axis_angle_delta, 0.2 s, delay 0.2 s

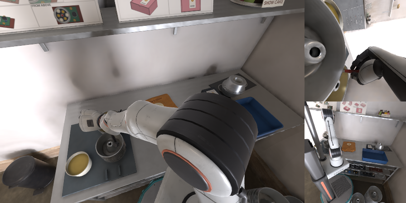R 215 662 1006, 53 46 -71, -63 78 3, 6, tips 20 53 176, 34 80 177, 9 81 180, -14 62 79, -31 60 72. Base. Head 26 50. Camera 9 193 1645, 58 28 -77, 44 -90 0

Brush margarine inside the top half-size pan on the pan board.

position: 0.6 0.7 0.1; rotation: 0.90 0.25 0.35 0.7; gripper: 0.0; thumb: 0.4 2.7 -1.1; index: -0.3 -1.3 -0.5; middle: 0.0 -1.4 -0.7; ring: 0.0 0.0 0.0; little: 0.1 -0.1 0.1
base: 0.0 0.0 0.0
